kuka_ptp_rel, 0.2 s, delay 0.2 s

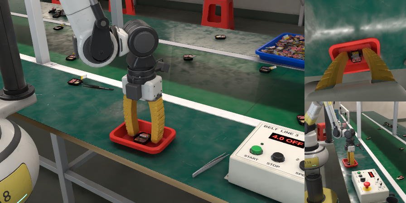R joints -55 35 163 0 90 -40, 270 341 773, 0 0 -100, 100 9 0, 49. Torso joints 60. Camera 773 -284 1282, -54 71 -46, 81 59 -4

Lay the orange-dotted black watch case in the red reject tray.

PTP_REL {A1 0.00, A2 -0.93, A3 -0.83, A4 0.00, A5 0.01, A6 0.01}
GRIP(50.3)
